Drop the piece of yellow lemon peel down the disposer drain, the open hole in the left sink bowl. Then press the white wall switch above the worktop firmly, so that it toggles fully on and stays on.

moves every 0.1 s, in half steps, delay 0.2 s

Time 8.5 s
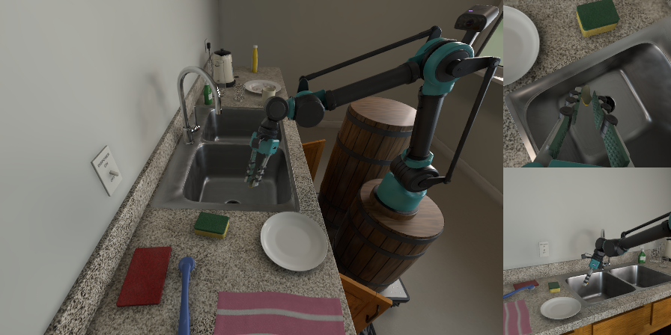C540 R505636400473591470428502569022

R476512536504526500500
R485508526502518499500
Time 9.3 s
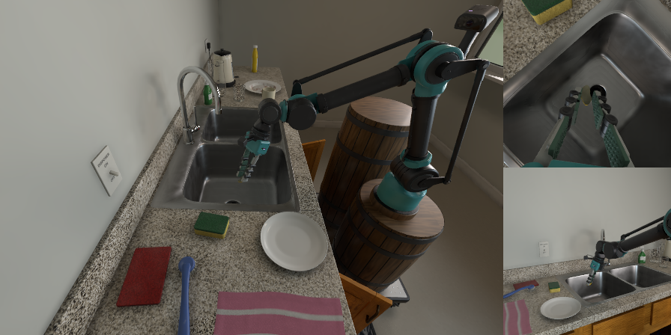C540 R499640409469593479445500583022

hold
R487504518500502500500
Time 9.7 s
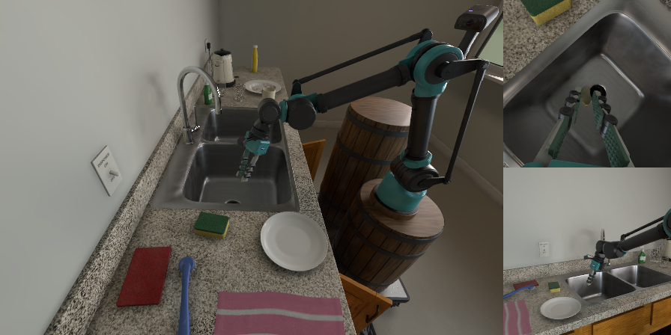C540 R498640410469593480446500584022

R475572534502510499500
R480588526499512498500
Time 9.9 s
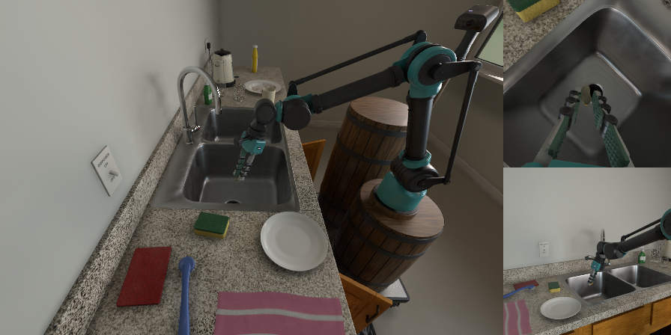C540 R495643413468593480447500585022

R486592521501512497500
R489592517502512499500
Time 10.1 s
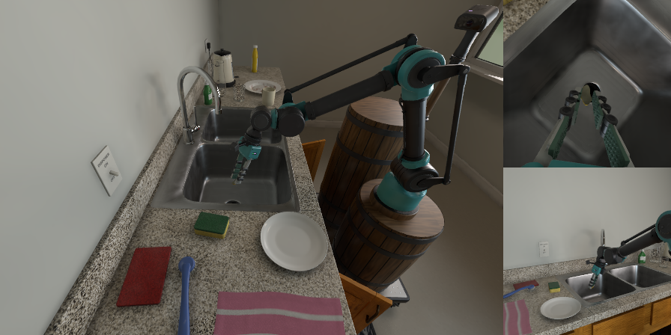C540 R491655417468593482452501588022

R490592515502512499500
R491594514502512499500
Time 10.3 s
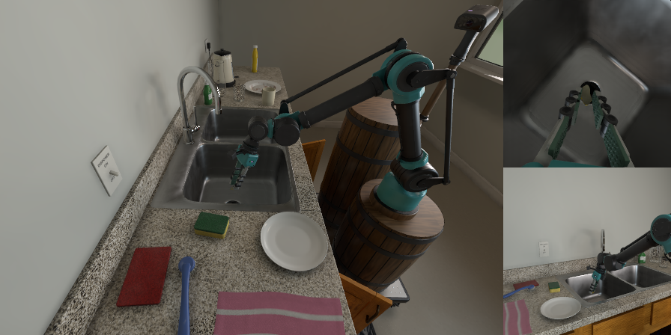C540 R490666419468593484456500590022

R493590513501512497500
R494576510501510497500
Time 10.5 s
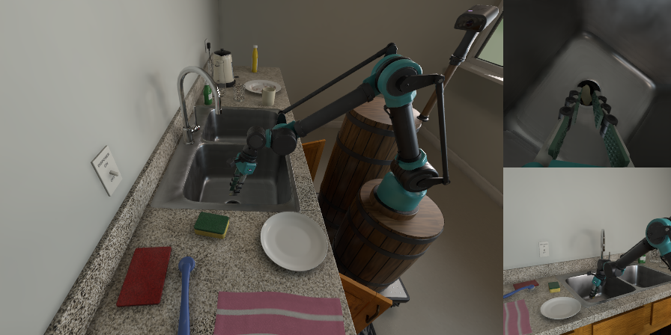C540 R489674420468593485459500591022

R494560510502508499500
R497540506
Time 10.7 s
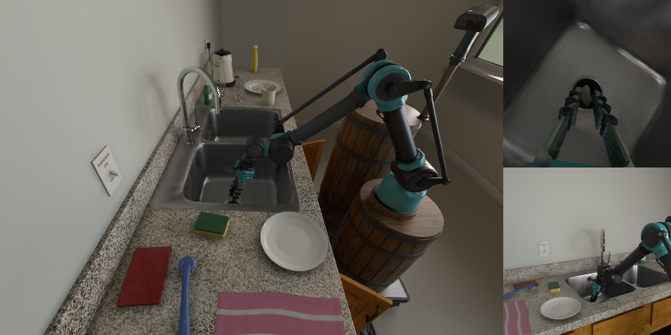C540 R488686422468594487464500593022

R500524504500502500500
R501512502499502498500
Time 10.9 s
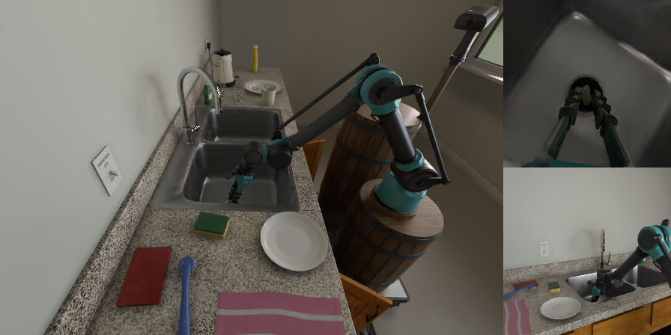C540 R487691422467594488466500594022

R501504502
hold
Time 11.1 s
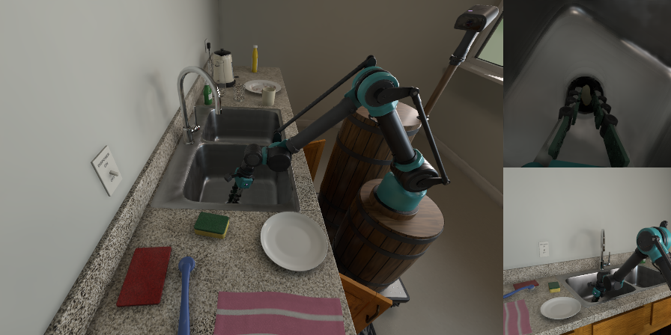C540 R487693423468594488466500594022

hold
hold
